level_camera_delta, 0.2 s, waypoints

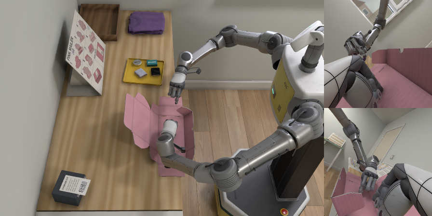R 114 1420 1255, -13 80 -58, -31 -59 -74, 0, tips 22 47 87, 19 52 134, 7 47 80, -11 44 72. L 91 1498 1117, 0 91 42, -21 41 -89, 0, tips 22 -48 87, 18 -55 135, 7 -47 81, -11 -44 71. Base. Camera 2292, 2 76 65, 100 -3 0

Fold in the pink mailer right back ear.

R468510531500522487500t500500500i500498500m500500500r500500500 L504514501498501500500t500500500i500498500r500500501 B500500500
